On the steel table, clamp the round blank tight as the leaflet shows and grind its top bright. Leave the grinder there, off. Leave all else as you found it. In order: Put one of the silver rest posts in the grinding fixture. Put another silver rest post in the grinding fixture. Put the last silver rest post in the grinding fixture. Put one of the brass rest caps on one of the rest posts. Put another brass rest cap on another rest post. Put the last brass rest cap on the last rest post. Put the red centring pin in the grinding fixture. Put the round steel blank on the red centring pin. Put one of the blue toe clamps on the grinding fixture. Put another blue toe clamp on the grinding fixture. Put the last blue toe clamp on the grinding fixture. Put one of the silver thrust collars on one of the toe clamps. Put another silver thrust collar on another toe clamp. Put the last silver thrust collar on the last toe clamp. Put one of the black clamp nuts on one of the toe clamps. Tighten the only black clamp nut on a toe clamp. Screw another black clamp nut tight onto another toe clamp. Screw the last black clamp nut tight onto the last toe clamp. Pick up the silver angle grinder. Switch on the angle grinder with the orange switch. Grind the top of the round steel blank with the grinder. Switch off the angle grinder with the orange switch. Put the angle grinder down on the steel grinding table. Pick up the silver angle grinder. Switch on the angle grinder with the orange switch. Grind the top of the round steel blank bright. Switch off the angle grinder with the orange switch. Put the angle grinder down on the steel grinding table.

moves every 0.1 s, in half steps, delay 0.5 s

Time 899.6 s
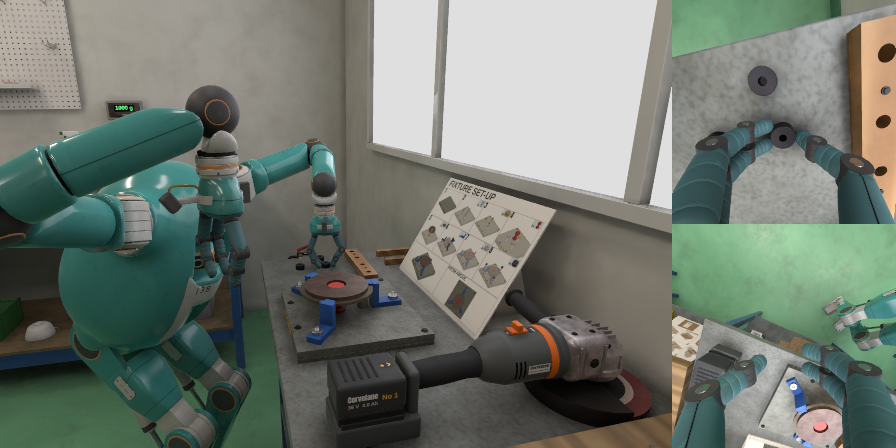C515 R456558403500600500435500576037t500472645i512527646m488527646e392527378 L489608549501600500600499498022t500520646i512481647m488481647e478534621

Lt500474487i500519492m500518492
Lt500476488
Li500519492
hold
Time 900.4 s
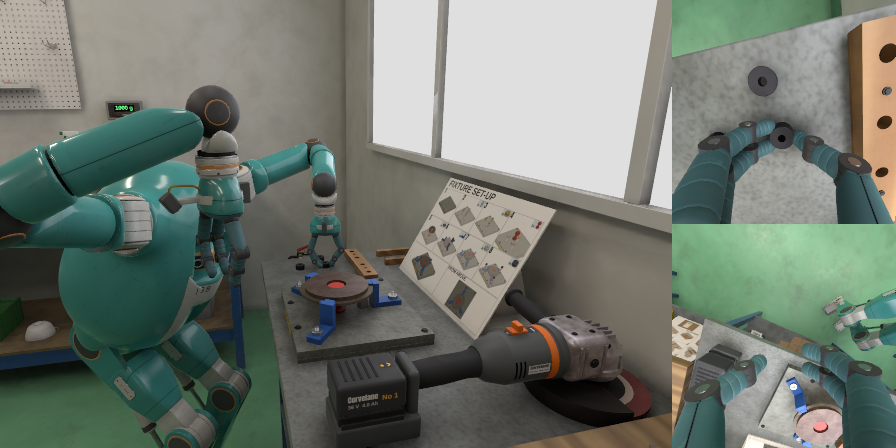C515 R456558403500600500435500576037t500472645i512527646m488527646e392527378 L488608550501600500600499498016t500517645i512483646m488484646e478534622

L499484499
L500462492
L501440480
L501422463500498500500
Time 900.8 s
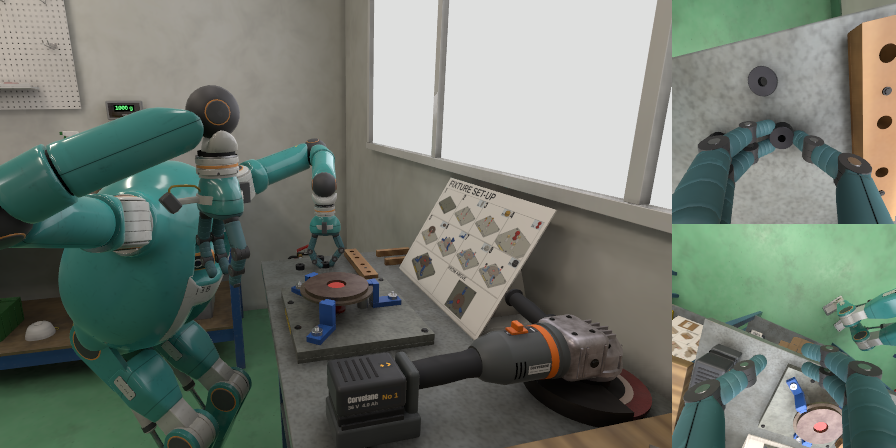C515 R456558403500600500435500576037t500472645i512527646m488527646e392527378 L488608550501600500600499498016t500517645i512483646m488484646e478534622

L500410450500496500500
L499406443500496500500e524458450
L499410441500496500500e523456443
L499428429500494500500e530464430
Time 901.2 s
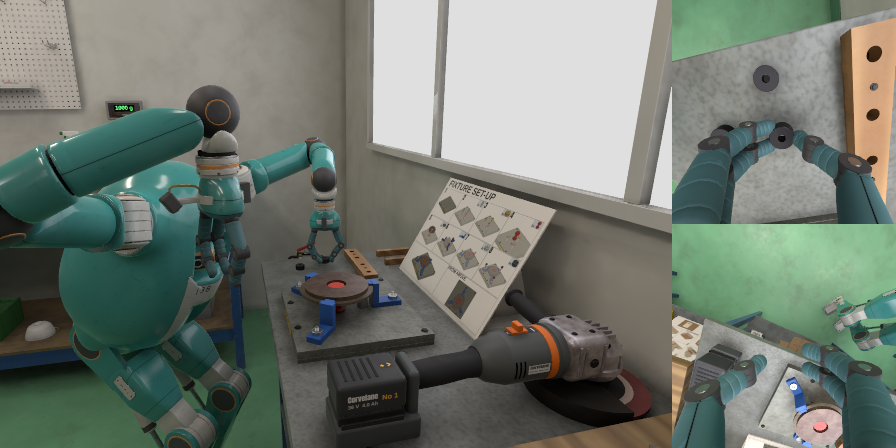C515 R456558403500600500435500576037t500472645i512527646m488527646e392527378 L488601548501600500600499498016t500517645i512483646m488484646e478531620

L499450415501494501500e536472416
L501474402500494500500e538480403
L500492392500494500500e534484393
L500498387499494501500
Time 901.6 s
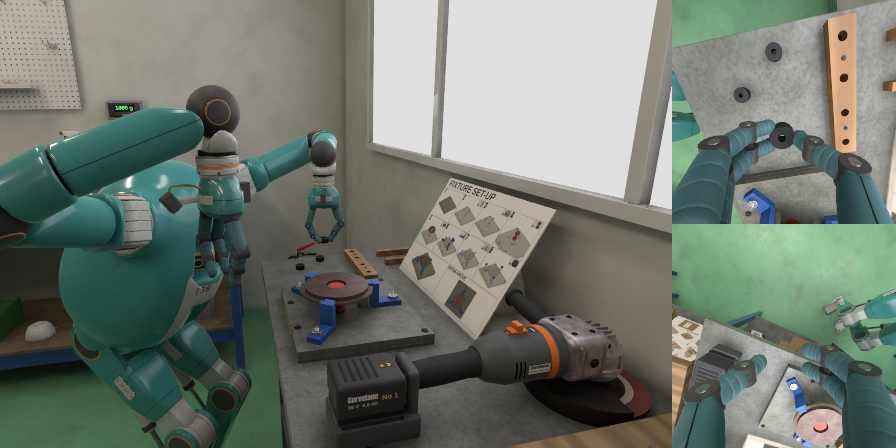C515 R456558403500600500435500576037t500472645i512527646m488527646e392527378 L488581536501600500600499501016t500517645i512483646m488484646e483523610

L500500387500494500500
L499502388499494499500
L497502387499494499500
L500500387499494499500
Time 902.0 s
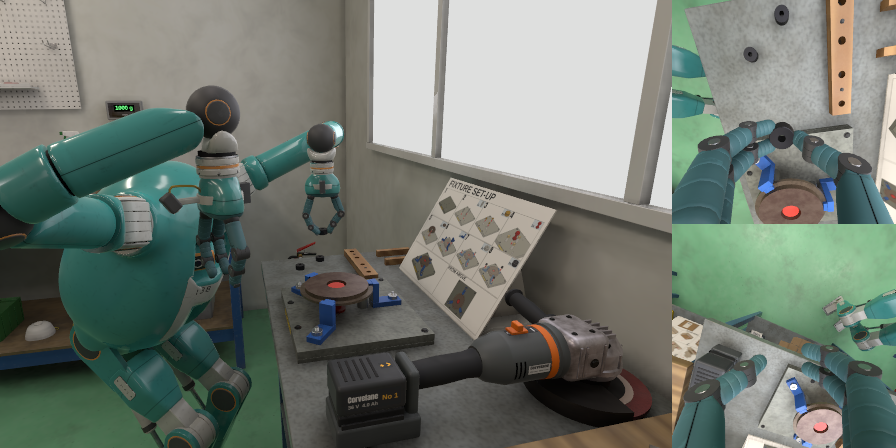C515 R456558403500600500435500576037t500472645i512527646m488527646e392528378 L489574518501600500600499505016t500517645i512483646m488484646e489519595

L500500387499494499500
L500500387497494500500
L499500388497494500500
L500504392499494499500
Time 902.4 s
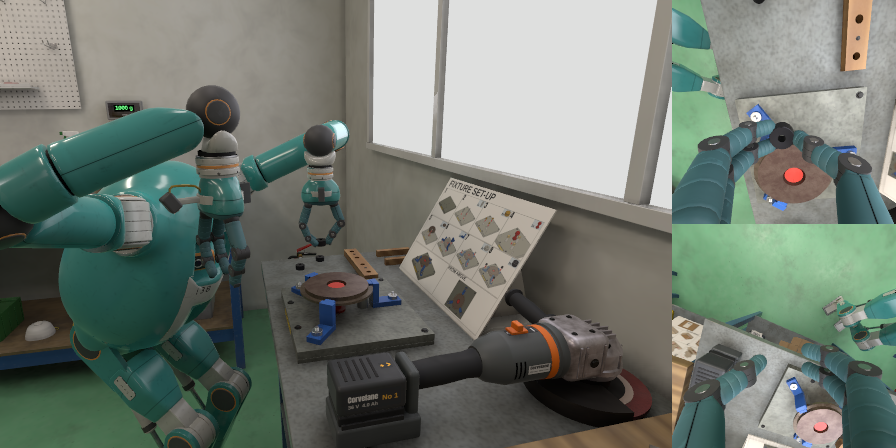C515 R456558403500600500435500576037t500472645i512527646m488527646e392527378 L488574493500600500600500510016t500517645i512483646m488484646e494517570

L501512397499494499500
L501524408499496499500
L502536421499496499500
L502544432499496499500
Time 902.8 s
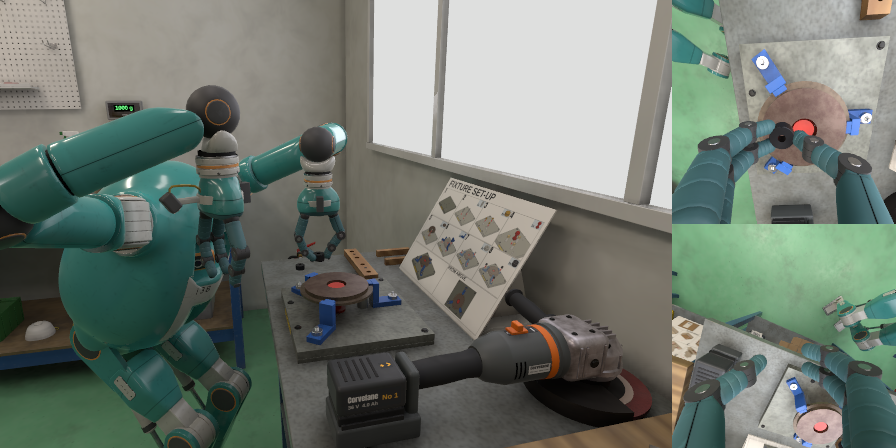C515 R456558403500600500435500576037t500472645i512527646m488527646e392527378 L489574468500600500599500515016t500517645i512483646m488484646e491519545

L503542439499496499500
L503530453
L501518472
L502508487
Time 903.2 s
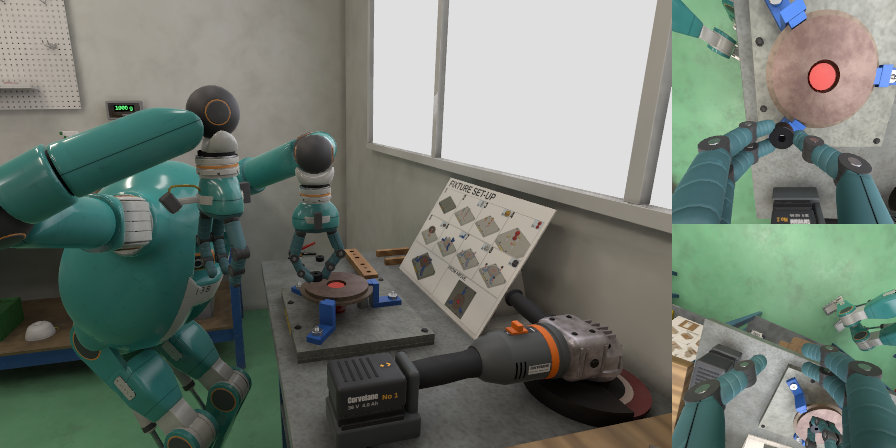C515 R456558403500600500435500576037t500472645i512527646m488527646e392527378 L488579445500600501598500519016t500517645i512483646m488484646e479526518

L502504496
L501504499
L500502500
hold
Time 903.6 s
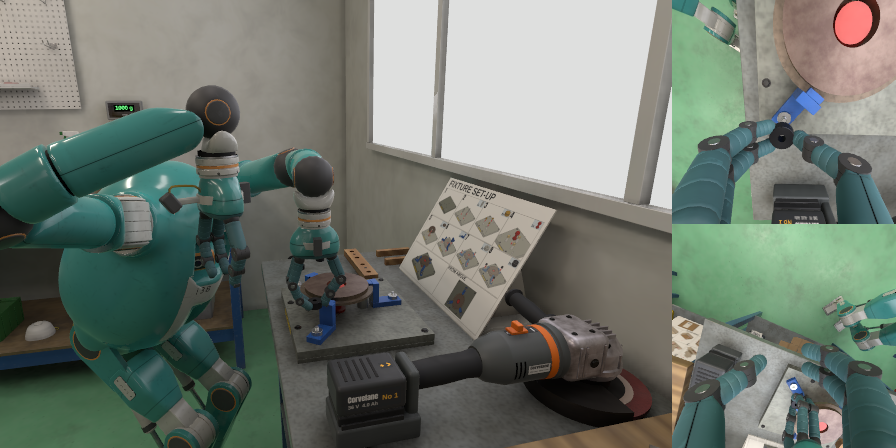C515 R456558403500600500435500576037t500472645i512527646m488527646e392527378 L489585435500600501598500521016t500517645i512483646m488484646e471532507

hold
L501510504499500501500
L503520506500500503500
L504528507498498504500
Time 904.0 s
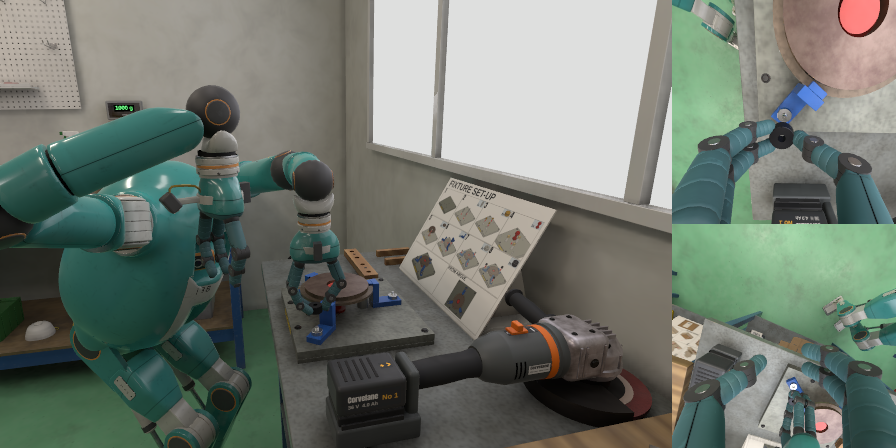C515 R456558403500600500435500576037t500472645i512527646m488527646e392527378 L489586434501600500598499521016t500517645i512483646m488484646e469533505

L501532507498498504500
L501528507500500503500
L500522503
L500516500
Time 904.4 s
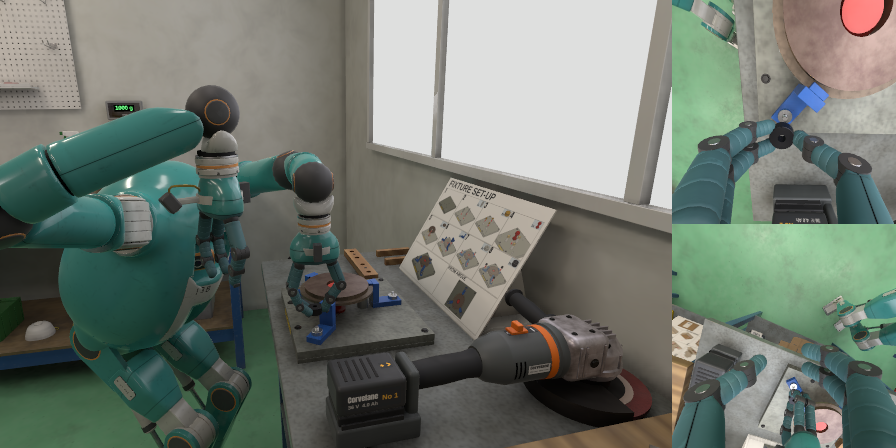C515 R456558403500600500435500576037t500472645i512527646m488527646e392527378 L489589435500600500598500521016t500517645i512483646m488484646e471534507

L500512500
L501506501
Lt500477490i500520492
hold
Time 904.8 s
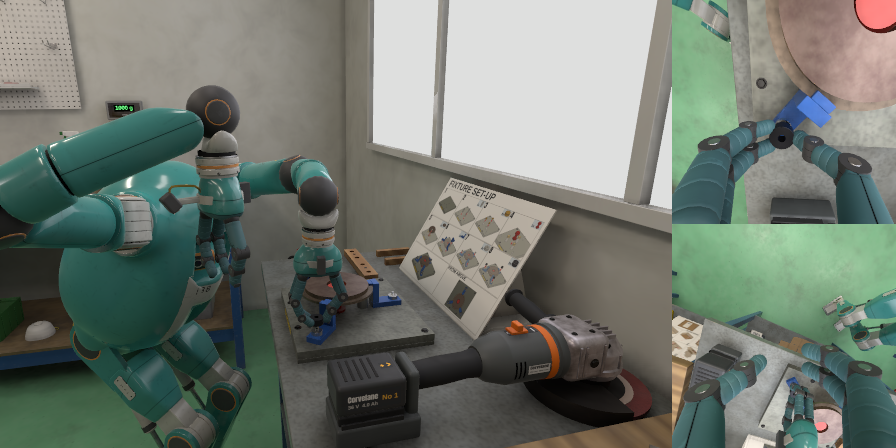C515 R456558403500600500435500576037t500472645i512527646m488527646e392527378 L489595436498600499598502521016t500517645i512483646m488484646e474537509

hold
L500504500500516500500
L500504500500532500500
L500504500500536500500
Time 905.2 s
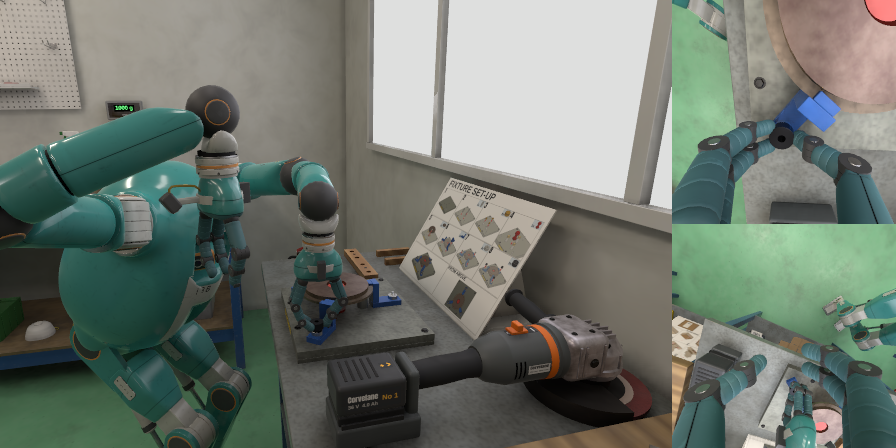C515 R456558403500600500435500576037t500472645i512527646m488527646e392527378 L489596435498600499598502521016t500517645i512483646m488484646e474538509

L500504500500538500500
L500504500500538500500
L500504500500538500500
L501504499500538500500
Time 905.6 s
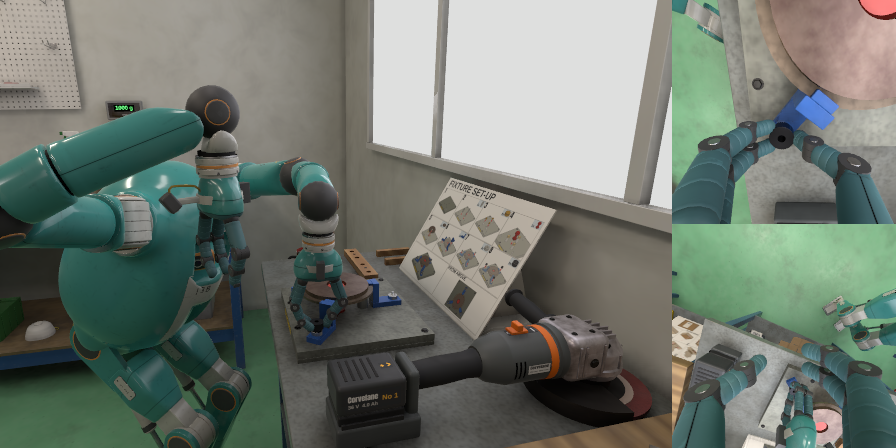C515 R456558403500600500435500576037t500472645i512527646m488527646e392527378 L489596435498600499599502513016t500517645i512483646m488484646e474538509

L503504500500536500500t500483492i500515494m500514494
L501504501500522500500t500494498i500505498m500505498
Lt500501500i500499500m500499500
Lt500502500i500498500m500498500
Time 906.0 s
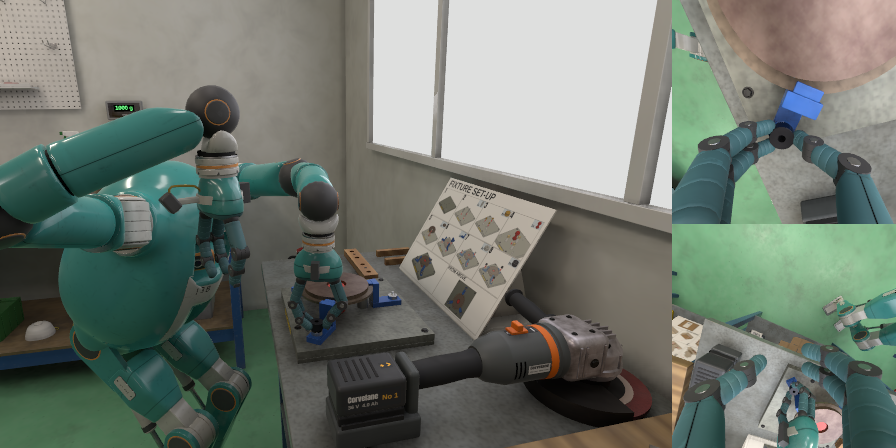C515 R456558403500600500435500576037t500472645i512527646m488527646e392527378 L489596435498600500598502482016t500517645i512483646m488484646e474538508

Lt500503500i500497500m500497500
hold
Lt500502500
Lt500501500i500501500
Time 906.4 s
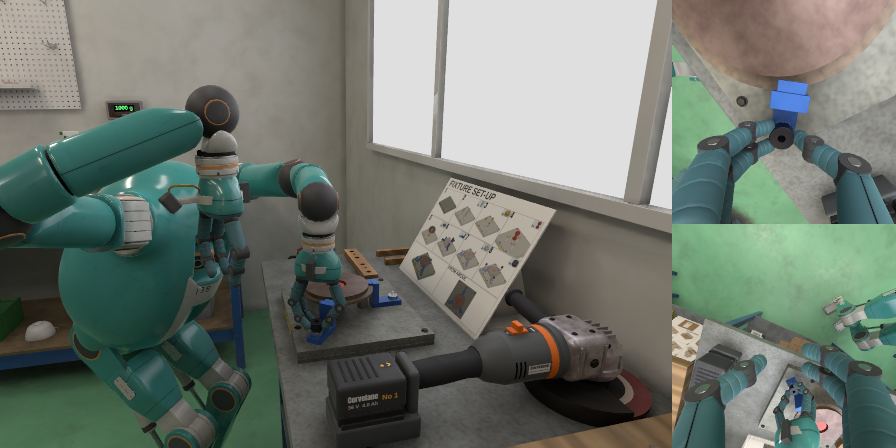C515 R456558403500600500435500576037t500472645i512527646m488527646e392527378 L489596435498600500594502466019t500518645i512481646m488483646e473539508

L496498501501498499500i500501500
L478498515501488499500
L460500527500478500500t500501500
L463500502500474500500
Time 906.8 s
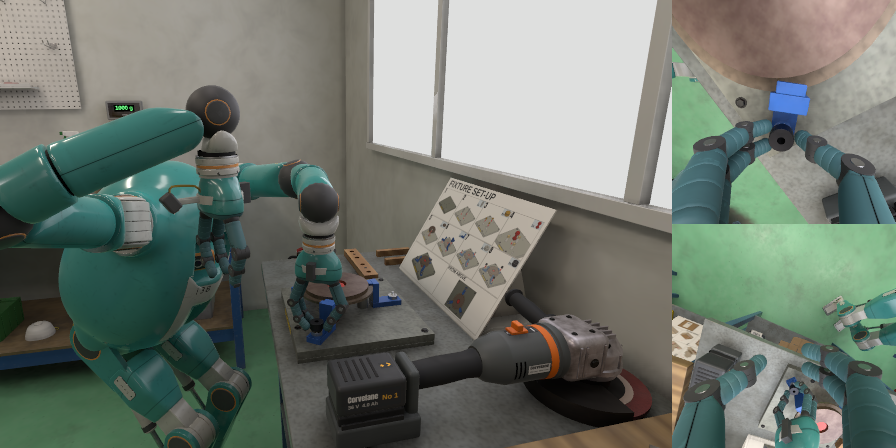C515 R456558403500600500435500576037t500472645i512527646m488527646e392527378 L489597435498600500594502466024t500520645i512479646m488480646e473539508

L476502460500476500500t500491498
L486502439500480500500t500488497
L501502460501484501500t500485497
L523500489500488500500t500488497
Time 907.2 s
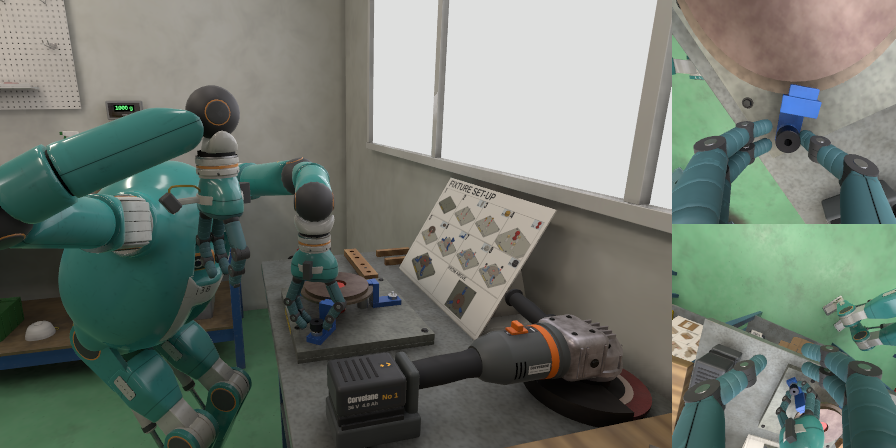C515 R456558403500600500435500576037t500472645i512527646m488527646e392527378 L486596438499600500597501475033t500530647i512479646m488480646e477537512

L537500501499490499500t500499500i500499500m500499500
L534502498499490499500t500504501
L527502496499490499500e443526466
L518500502i500502500e439524464
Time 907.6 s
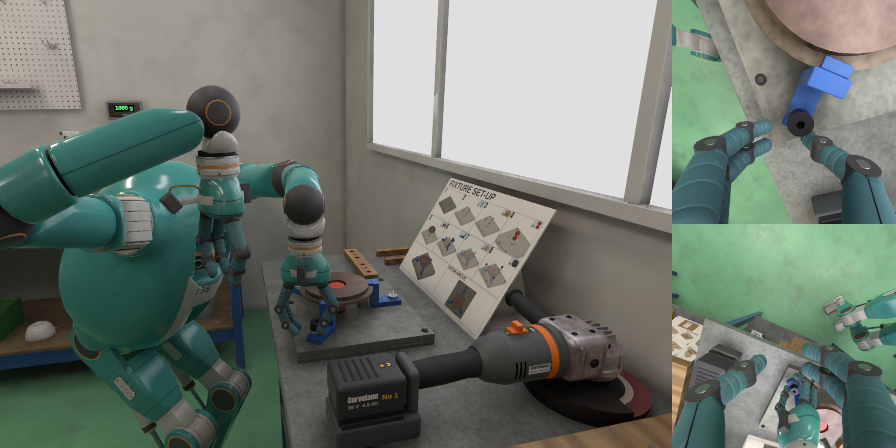C515 R456558403500600500435500576037t500472645i512527646m488527646e392527378 L484596430499600501599501490027t500524645i512479646m488480646e469539504

Le468514484
Li500507499
Li500508499
Li500510498
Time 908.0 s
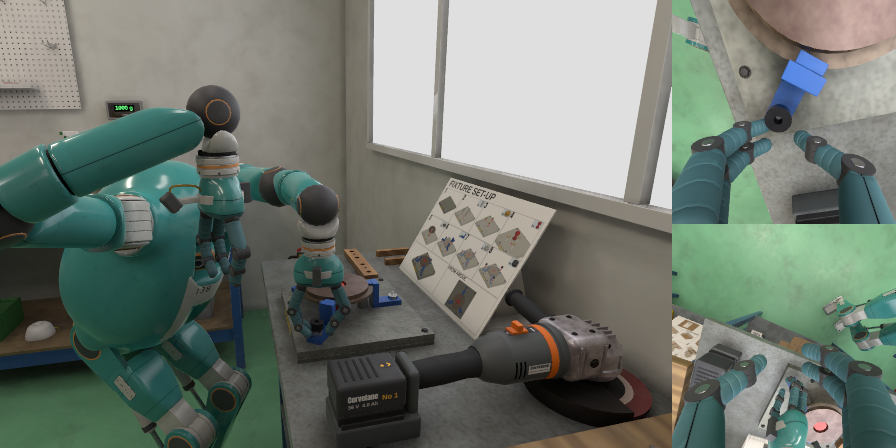C515 R456558403500600500435500576037t500472645i512527646m488527646e392527378 L491596430499600500600501498026t500520645i512475647m488479646e463542499

L507502502501500499500i500511498e522494512
L506502506i500512497e558478535
L501502516501498499500t500501500i500513497e585466555
Re499496501 L495506524i500513497e574472554
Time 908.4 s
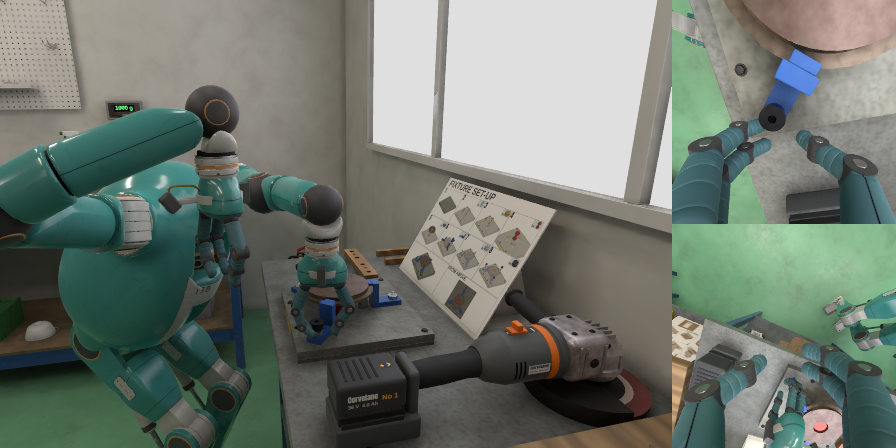C515 R456558403500600500435500576037t500472645i512527646m488527646e392527378 L492596430499600500600501500029t500522645i512472648m488479646e455545494

L495506527i500514497
L497502523499500499500i500514496
L497504520i500514496
L498502513i500512497
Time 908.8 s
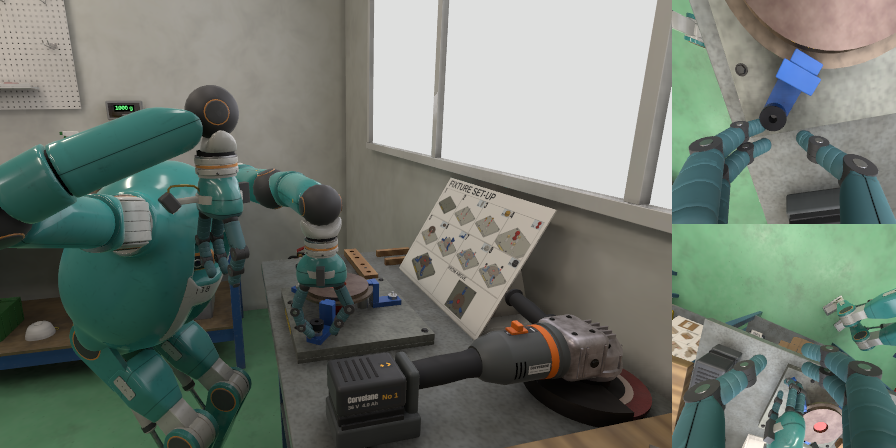C515 R456558403500600500435500576037t500472645i512527646m488527646e391527378 L491596430500600500600500500029t500522645i512473647m488479646e460543497

L500502506
Li500507498
Li500505498
L503500500501498499500i500504499
